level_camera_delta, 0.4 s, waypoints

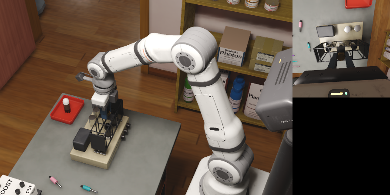R -142 1142 1001, 0 100 0, 31 0 95, 24. Base. Camera 2162, 0 73 69, 100 0 0

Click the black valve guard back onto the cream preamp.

R500530500500500500476 B500500500
